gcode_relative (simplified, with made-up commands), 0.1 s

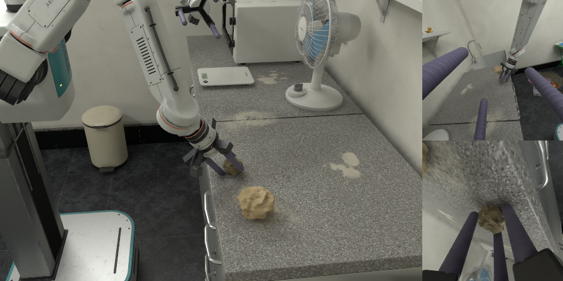R 613 -308 22, 58 13 -81, -78 -19 -59, 51. L 577 34 325, 10 -99 -7, -99 -9 -8, 116. Camera 467 -1109 657, 9 82 -56, 99 -11 0

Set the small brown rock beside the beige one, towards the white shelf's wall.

T1 G91 G1 X0.9 Y-0.8 Z5.1 A0.0 B0.0 C0.0 S44.6
